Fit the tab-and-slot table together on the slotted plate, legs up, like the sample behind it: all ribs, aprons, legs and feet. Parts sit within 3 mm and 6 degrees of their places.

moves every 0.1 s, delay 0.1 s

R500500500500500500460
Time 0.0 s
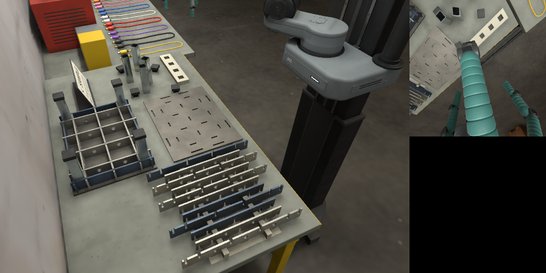C544 R481614541500600500458500591128e534531516

R499502499500502500460
R498505497500505500460
R496510494500510500460
R495514492500514500460
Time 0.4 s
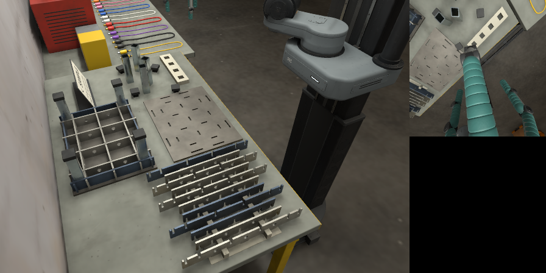C544 R481616540500600500464500593111e534531516

R494516491500517500460
R494517490500518500460
R494517490500518500500
R494517490500518500500
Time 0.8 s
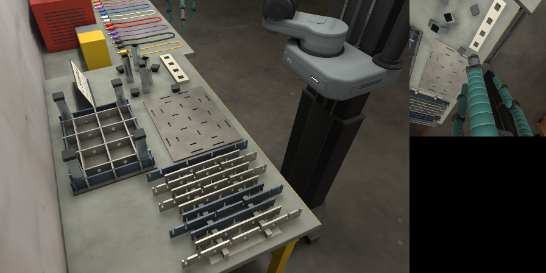C544 R478623536500600500489500599075e530532514

R494517491501517501500
R494517491501517501500
R494517490500518500500
R493517490500518500500
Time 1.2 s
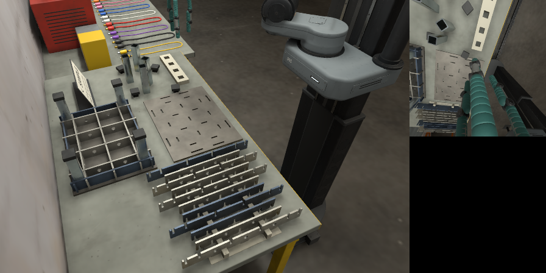C544 R476631532500600500517500599058e526533512

R493518490500518500500
R494519490500518500500
R494521490500518501500
R494524491500518501500
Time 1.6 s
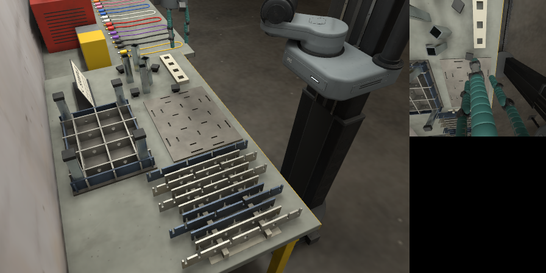C544 R473640527501600500544500590058e521536509

R494531490500517500500
R493537491500517500500
R494544492500516501500
R495548493501513501500
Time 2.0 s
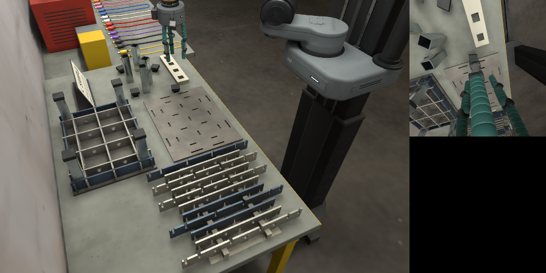C544 R470655523501600500566500575058e513542508

R497548495501509501500
R498543497500505501500
R499534499
R499522500
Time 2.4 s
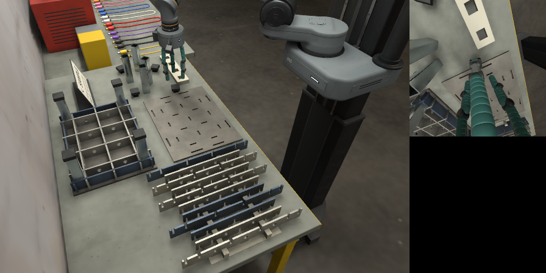C544 R469675521501600500575499566058e503553509

R500512500500500501500
hold
hold
hold
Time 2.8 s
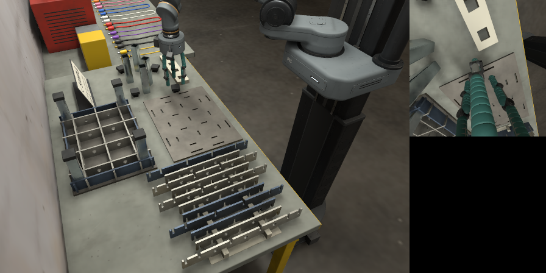C544 R469680521500600500575500566058e500557510

hold
R500510500500501500500
R500520500500502500500
R500521500
R500515500501500500460
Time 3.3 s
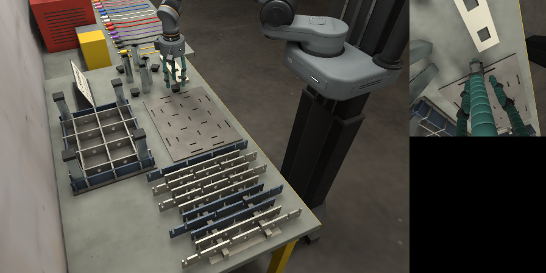C544 R469684521500600500576500565058e499561510

R500508500501500500460
R500503500500500500460
R500501500500500501460
R500500500500500501460
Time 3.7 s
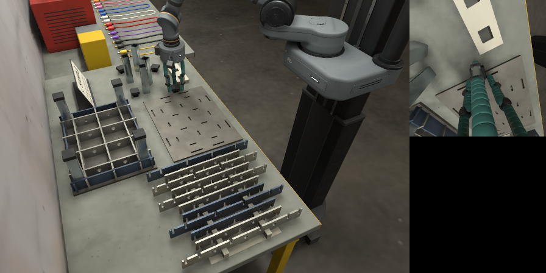C544 R469688521500600500576499565044e497564511

R500500500500500500490
R500500500500500499490
R500500500500500500490
R500500500500500500490
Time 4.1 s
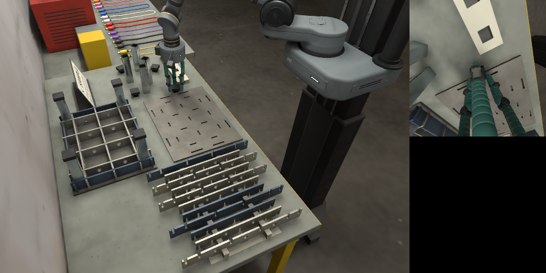C544 R469688521500600500576500565041e497564511

R500500500500500500490
R499500500500500500490
hold
R500500500
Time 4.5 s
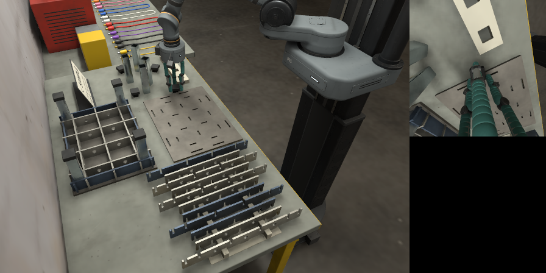C544 R469688521500600500576500565039e497564511

R500499500
R499493502
R496488505
R489491513
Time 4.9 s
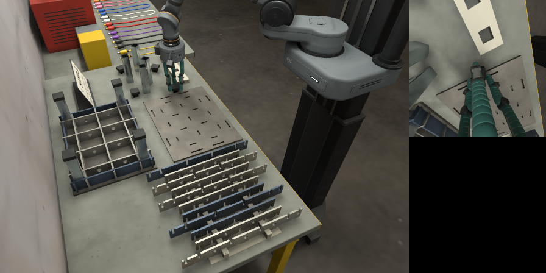C544 R468687521500600500576500565040e498563511

R483498519
R486505516
R492509508
R497508503
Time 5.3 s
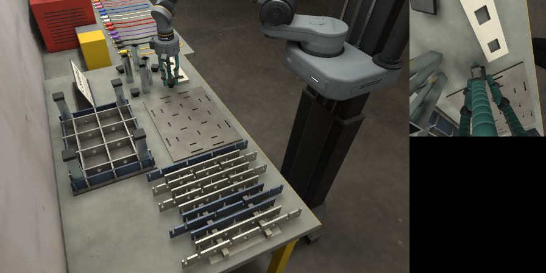C544 R463686528501600500576499565040e497566514

R499504500
R500502500
R500502500
hold
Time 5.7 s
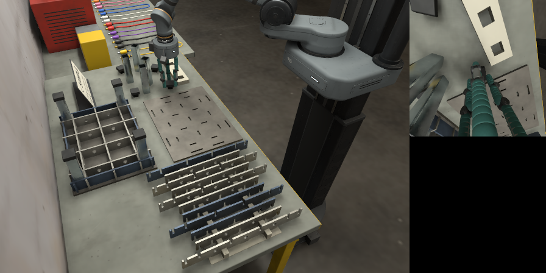C544 R462688529500600500576500565040e496568515

hold
R500501500500500500517
hold
hold
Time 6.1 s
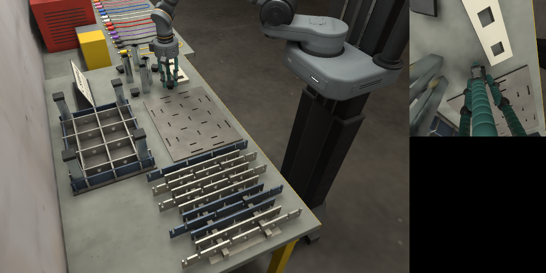C544 R462688529500600500576500565040e496568515

hold
hold
hold
hold
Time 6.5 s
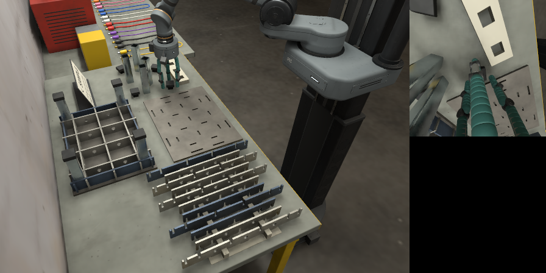C544 R462689529500600500576500565057e496569515

hold
R500490500
R501479499
R503468492
R505463482500499500500
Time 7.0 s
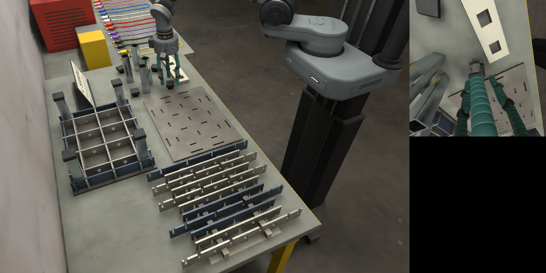C544 R462682528500600500576500565057e498565514

R509471468500498500500
R513484456500497499467
R515494451500497499500
R515498450500497499500
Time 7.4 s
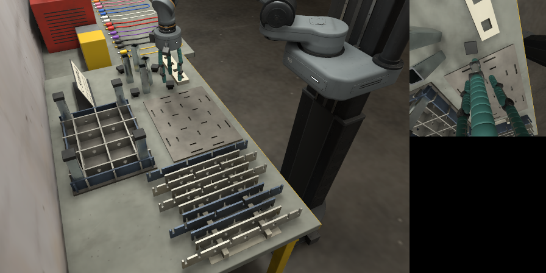C544 R467671513499600501574500567055e502552504

R516500450500497499500
R516500451499497499500
R515500451499497500500
R515500451500497500500
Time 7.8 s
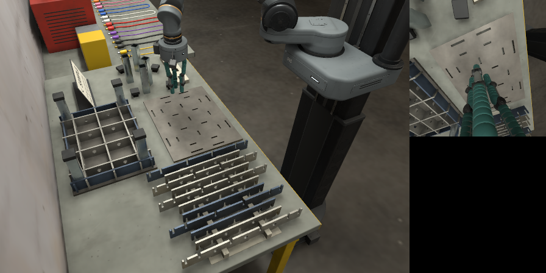C544 R473671490500600500571500571024e504547489

R515500450500497499500
R515501450500497499500
R515500450499497500500
R515500450499496500500
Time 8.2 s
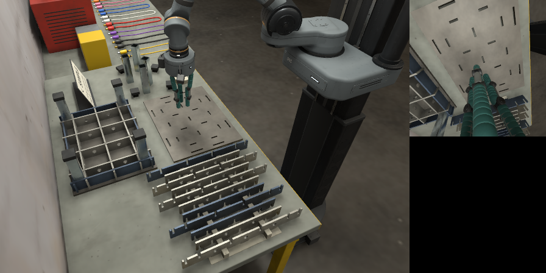C544 R480671468500600501567500574024e506545472

R516500451
R516500451500497500500
R515500451500496500500
R515500450500497499500
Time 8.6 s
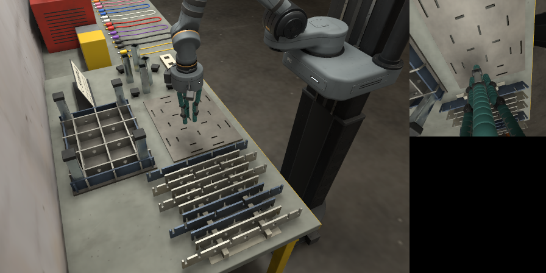C544 R487671446499600501564500577024e511544455

R515500450499497499500
R515501451499497500500
R514502455500497500500
R512503462500497500500
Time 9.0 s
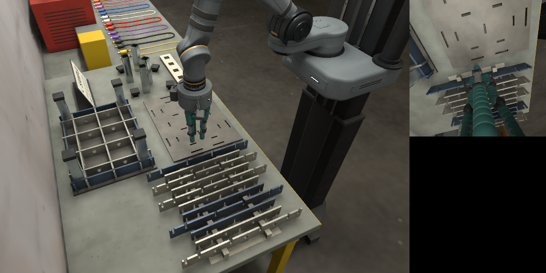C544 R493672424500600501560499580024e516545439

R507506474
R504508487
R501505496
hold
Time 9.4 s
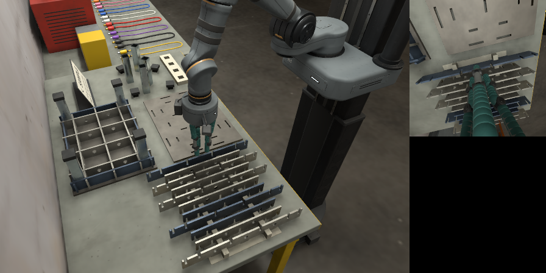C544 R496674414500600501558499581024e519548429

hold
R499507499
R498516498499499501500
R499522498
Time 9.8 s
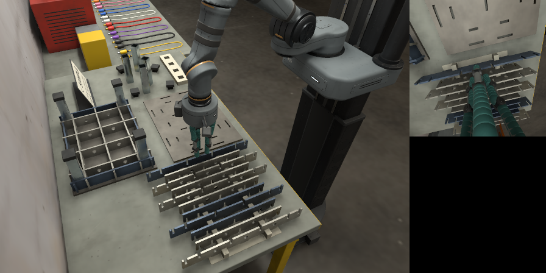C544 R496677414500600500558500581024e518549429

R500523499
R500517500
R500511501500500500476
R500506500
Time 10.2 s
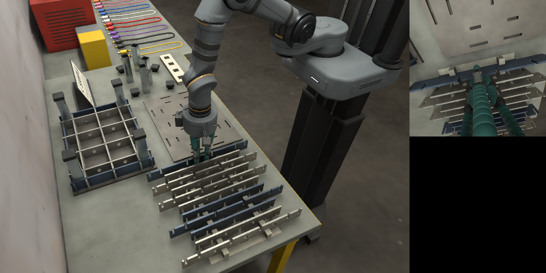C544 R496685414500600500558500582024e514556426

R500503500
hold
hold
hold
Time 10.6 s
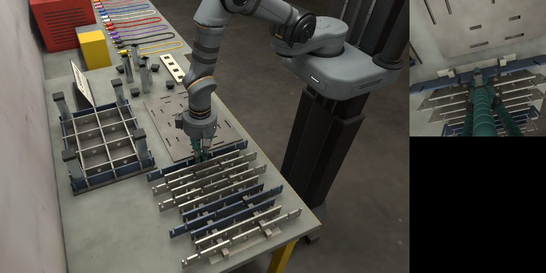C544 R496686414500600500558500582012e513557425

hold
R500500500500500500500
hold
hold
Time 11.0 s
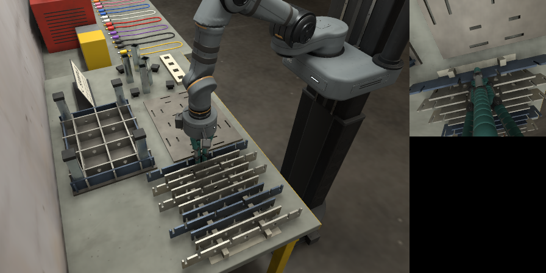C544 R496686414500600500558500581011e513557425

R500490500
R500479500
R500469500
R500464501500499500500
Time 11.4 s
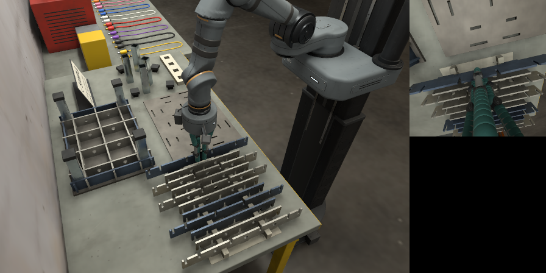C544 R496681414500600500558500582011e515554427

R495470506500494500500
R490481513500489500500e500490520
R487490517500485500500
R485494520500483500500
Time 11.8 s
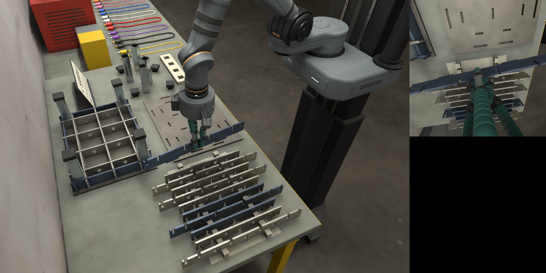C544 R493670417500600500547500588011e519546433

R485495520500483500500
R486496519500483500500
R485498519500483500500
R485499519500484500500
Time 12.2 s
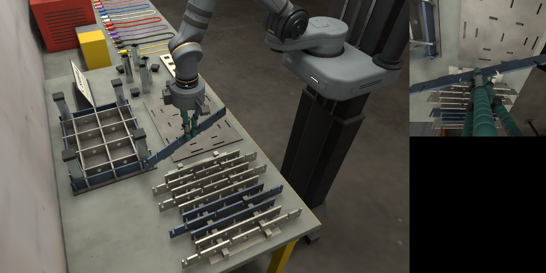C544 R486669426500600500521500598011e515545441

R485498519500483501500
R485498519500483501500
R486498520500483500500
R486498520500483500500
